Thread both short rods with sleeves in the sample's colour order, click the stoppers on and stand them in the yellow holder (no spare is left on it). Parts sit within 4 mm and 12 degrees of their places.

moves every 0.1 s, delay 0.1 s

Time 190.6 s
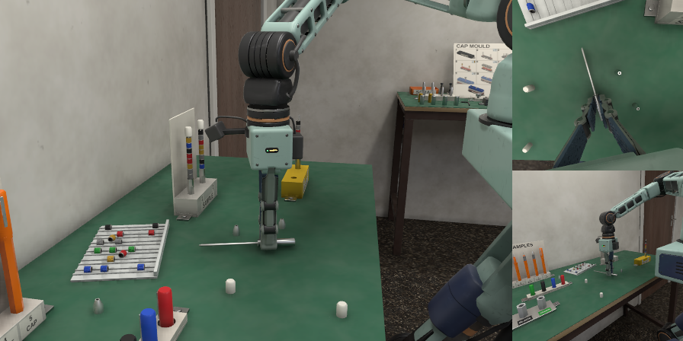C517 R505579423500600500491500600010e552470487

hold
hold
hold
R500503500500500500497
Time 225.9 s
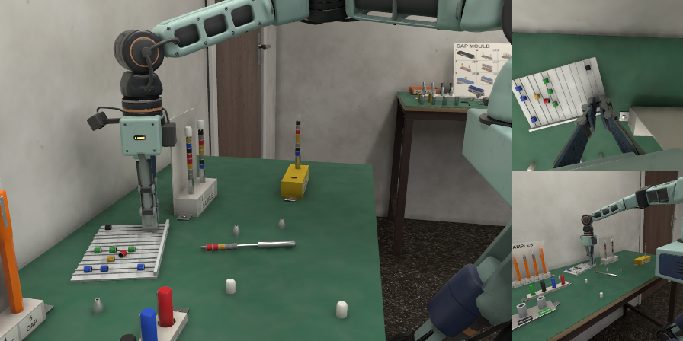C517 R454578440500600500491500600009e532483473

hold
R500500501
R500494501
R502487498
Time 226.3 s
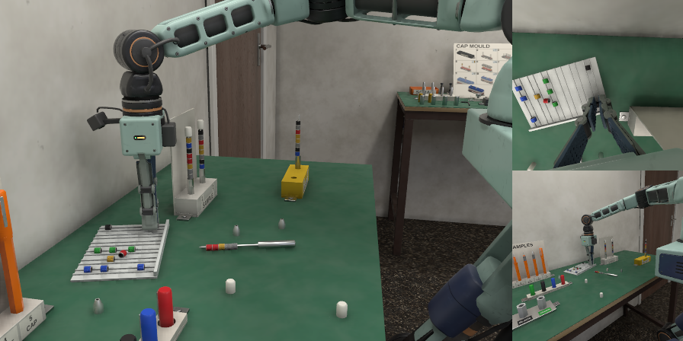C517 R454578440500600500491500600008e532483473

R512488485
R524494472
R531498465
R533501463e504492502
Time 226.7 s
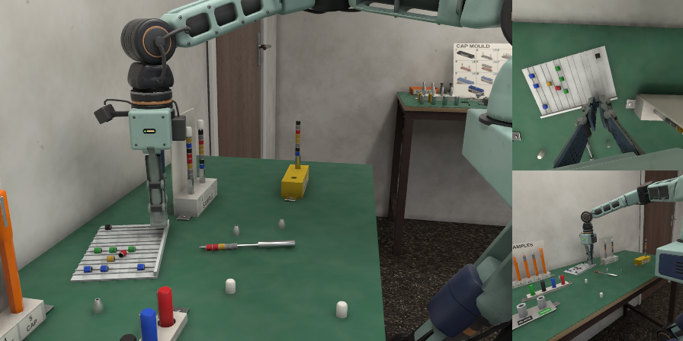C517 R461574432499600501491499600008e534479474

R527507470e501500501
R518512479
R510511488
R504505495
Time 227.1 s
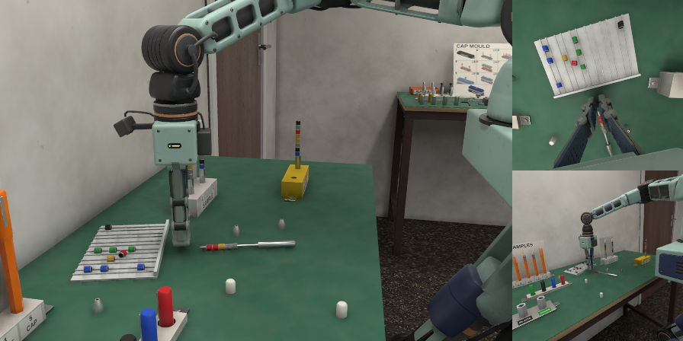C517 R471577420500600500491500600008e535477475

R501501499
hold
hold
R500500500
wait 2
R504502501
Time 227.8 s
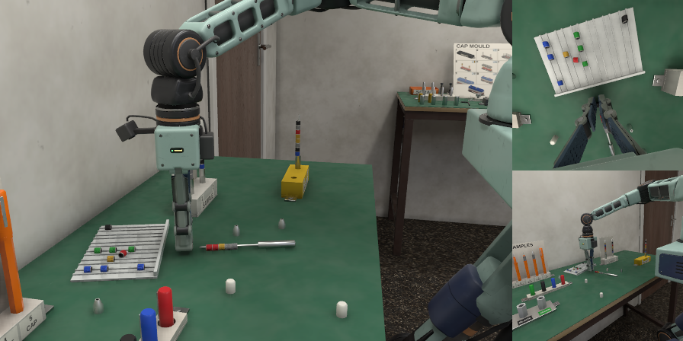C517 R472578420500600500491500600008e534478474

R508504501
R510503501
R511501501
R512500501
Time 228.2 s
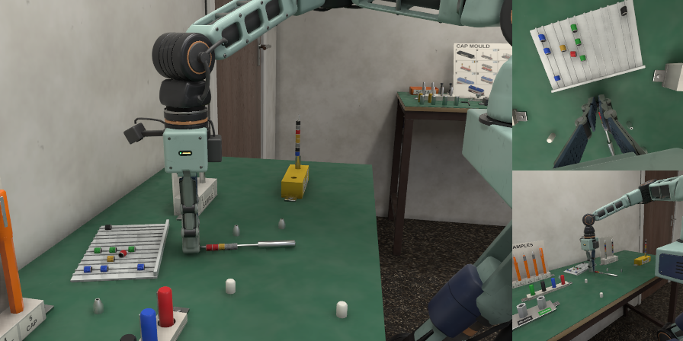C517 R475579420500600500491500600008e535477476

R512500501
R508500501
R504500500500499500510
R501500500500499500506
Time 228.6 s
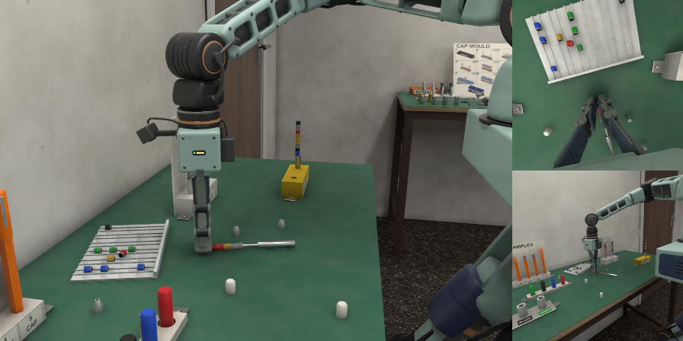C517 R480579421500600500491500600008e538476478

hold
hold
hold
hold
R500493500
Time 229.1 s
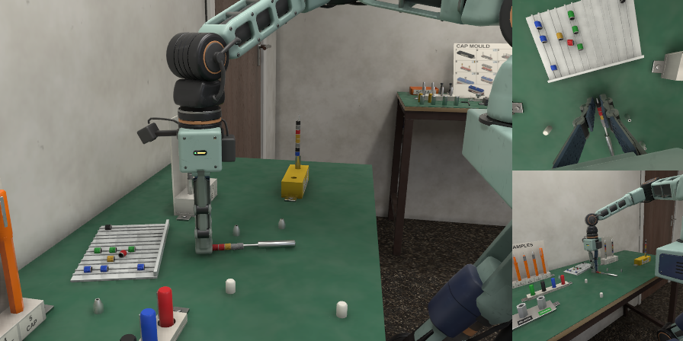C517 R480579421500600500490500600014e538476478

R498486498
R486486489500501500500
R472492478
R463497469
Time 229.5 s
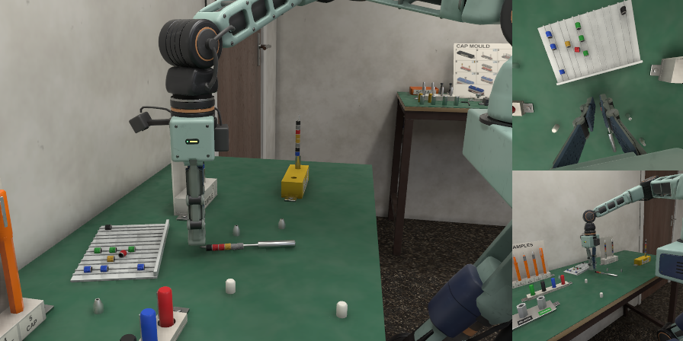C517 R477574419499600500491500600014e537474476

R461500468500501500500e469516466
R466502472
R474505479
R484504488
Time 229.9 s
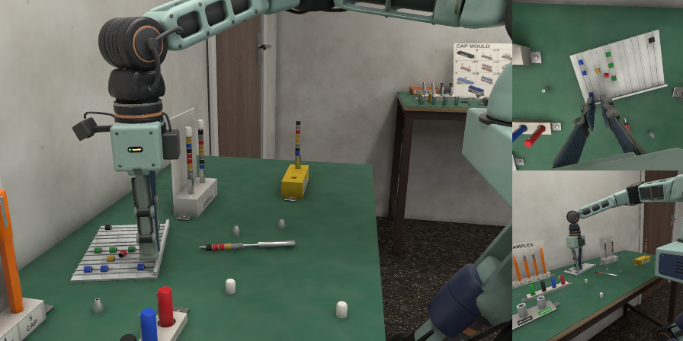C517 R460574405501600500492500600014e524479462

R493502495
hold
hold
hold
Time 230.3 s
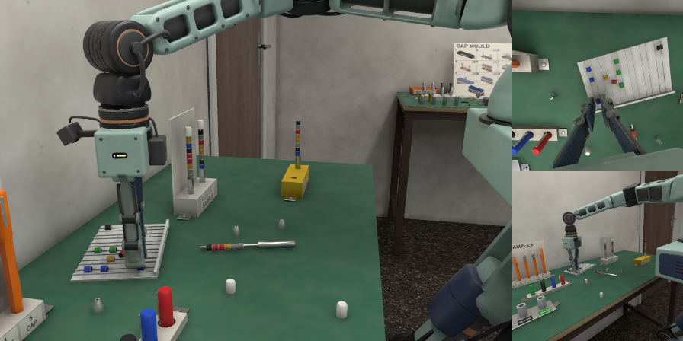C517 R457575403500600500492500600014e521481458

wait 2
R500504500
R500509499500499500500
R500509499
R499506500
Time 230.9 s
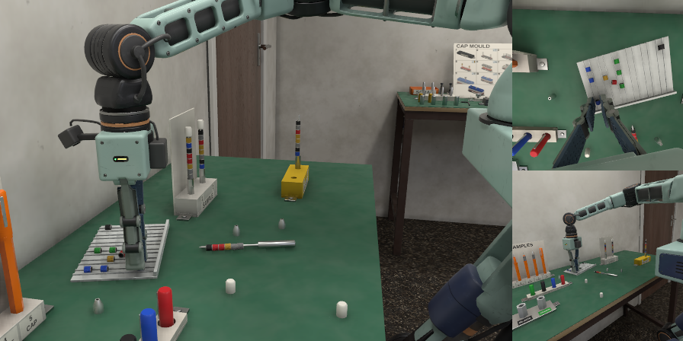C517 R457577403500600500491500600014e521482458

hold
hold
R500502500500500500486
hold
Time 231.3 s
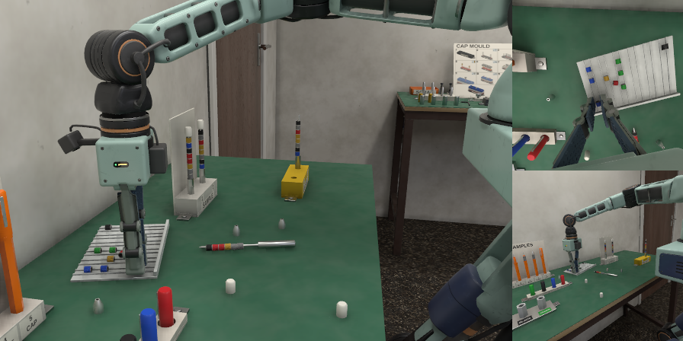C517 R457578403500600500491500600014e521482458

hold
hold
hold
hold
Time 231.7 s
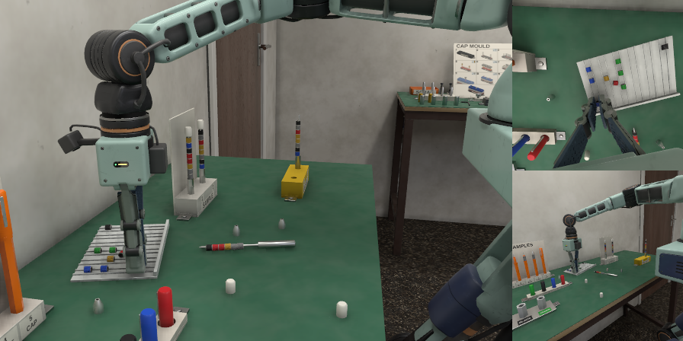C517 R457578403500600500491500600008e521482458

R500501500
R500494500
R501488502
R510488512
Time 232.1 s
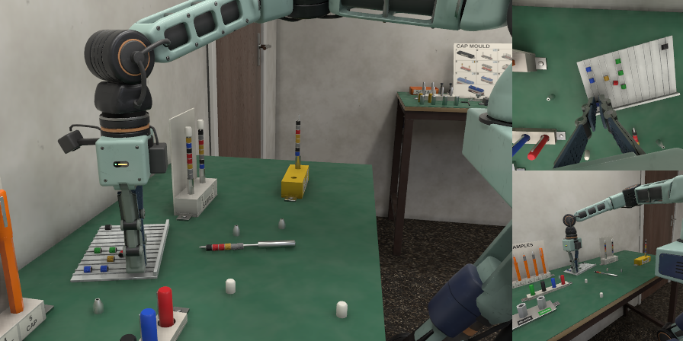C517 R457577403500600500491500600008e521482458

R520493523
R526497532
R528501533
R522508526
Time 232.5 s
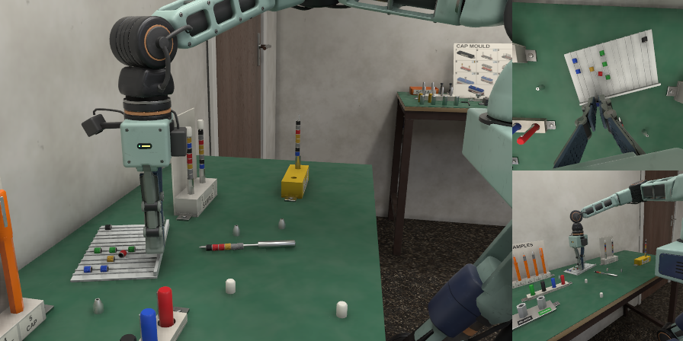C517 R465574411499600500491500600008e528477467

R515513518e511507515
R507510509
R503504503
R501501501
